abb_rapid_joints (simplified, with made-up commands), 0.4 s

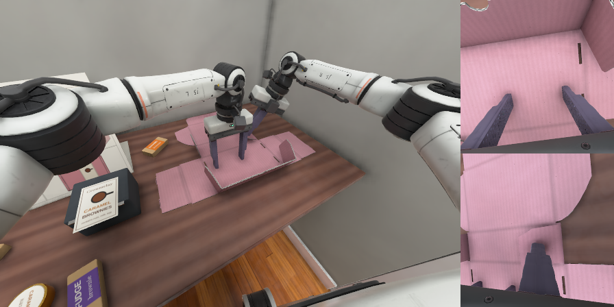R joints 94 36 -91 59 -68 77 -155, 624 -200 36, 12 41 -90, -4 -91 -42, 0. L joints 100 -13 -101 49 -75 87 -107, 509 -96 15, 1 0 -100, -22 98 0, 85. Torso joints 212. Base. Head -13 43. Camera 148 -18 386, 71 -16 -68, -22 -97 0
T_ROB_R: MoveAbsJ [93.6,35.7,-90.5,58.8,-68.3,77.4,-155.1], v10, fine, tool0;
T_ROB_R: g_MoveTo 0.0;
T_ROB_L: MoveAbsJ [99.8,-12.8,-100.7,48.8,-74.6,86.7,-107.1], v10, fine, tool0;
T_ROB_L: g_MoveTo 84.7;
Set_torso [211.7];
Set_base [0.0,0.0,0.0];
Set_head [-12.9,43.0];

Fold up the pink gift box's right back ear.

T_ROB_R: MoveAbsJ [100.1,29.3,-91.8,48.3,-72.3,87.4,-166.5], v150, fine, tool0;
T_ROB_R: g_MoveTo 32.0;
T_ROB_L: MoveAbsJ [97.7,-13.1,-102.0,48.4,-75.3,85.1,-107.3], v30, fine, tool0;
T_ROB_L: g_MoveTo 85.3;
Set_torso [210.5];
